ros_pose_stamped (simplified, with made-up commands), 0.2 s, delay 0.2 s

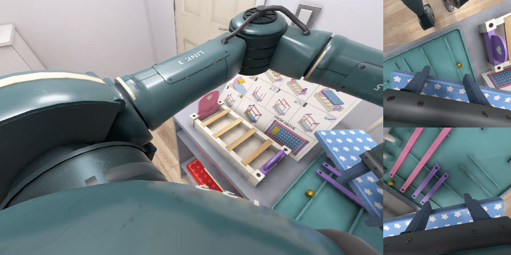R 499 -214 175, 1 -2 -100, -68 -73 0, 70. L 388 -113 173, -1 1 -100, 68 73 0, 71. Base. Head 46 49. Camera 84 56 495, 46 47 -75, 72 -70 0
right_pose: {position: {x: 0.4989, y: -0.2137, z: 0.1745}, orientation: {x: 0.931, y: -0.365, z: 0.010, w: 0.005}}
right_gripper: {position: 0.0699}
left_pose: {position: {x: 0.3883, y: -0.1126, z: 0.1731}, orientation: {x: -0.366, y: -0.931, z: -0.002, w: 0.005}}
left_gripper: {position: 0.0710}
base: {forward: 0.0000, left: 0.0000, turn_left: 0.000}
head: {pan: 0.802, tilt: 0.855}

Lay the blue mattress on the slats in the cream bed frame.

right_pose: {position: {x: 0.4962, y: -0.2106, z: 0.1747}, orientation: {x: 0.932, y: -0.363, z: 0.004, w: 0.004}}
right_gripper: {position: 0.0698}
left_pose: {position: {x: 0.3906, y: -0.1143, z: 0.1739}, orientation: {x: -0.367, y: -0.930, z: -0.001, w: 0.000}}
left_gripper: {position: 0.0709}
base: {forward: 0.0000, left: 0.0018, turn_left: 0.037}
head: {pan: 0.800, tilt: 0.855}
